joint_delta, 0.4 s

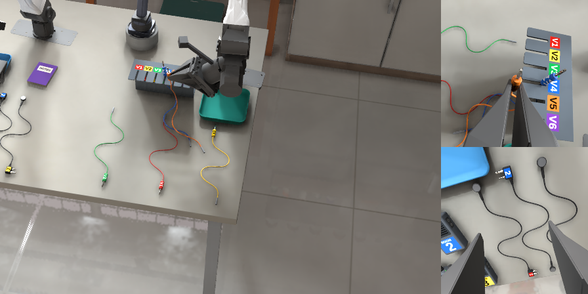R joints 0 26 72 83 89 -2, 399 -297 127, -1 2 -100, -3 100 2, 75. L joints -11 -10 123 72 41 82, 289 184 171, 8 -75 -66, -100 -10 -1, 8. Camera 1633 581 1553, -63 -12 -77, -25 97 6

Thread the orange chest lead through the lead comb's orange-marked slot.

L494469553481499491492
